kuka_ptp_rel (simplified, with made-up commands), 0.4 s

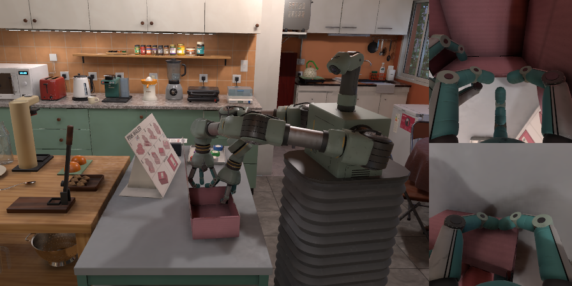R joints 85 34 -102 125 -150 99 99, 446 -132 20, 29 -2 -96, -79 56 -25, 6, tips 0 -10 131, 7 1 129, -13 9 133. L joints 100 -14 -114 57 -93 89 66, 524 -137 83, 0 1 -100, 90 44 0, 23, tips 0 20 132, 17 -10 132, -17 -10 133. Torso joints 392. Base. Camera 719 1150 693, -18 -93 -31, -98 18 2

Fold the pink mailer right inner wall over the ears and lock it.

R: PTP_REL {A1 -0.07, A2 0.07, A3 0.06, A4 -0.38, A5 0.23, A6 -0.25, A7 -0.31}
R: GRIP(0.0)
R: SET_thumb({thumb_x 0.0, thumb_y -6.0, thumb_z 2.9})
R: SET_index({index_x 7.9, index_y 4.8, index_z 6.1})
R: SET_middle({middle_x -8.1, middle_y 4.8, middle_z 7.0})
L: PTP_REL {A1 -2.00, A2 -0.03, A3 -0.74, A4 -0.66, A5 -0.59, A6 -1.39, A7 0.20}
L: GRIP(25.6)
L: SET_thumb({thumb_x 0.0, thumb_y 0.2, thumb_z 0.9})
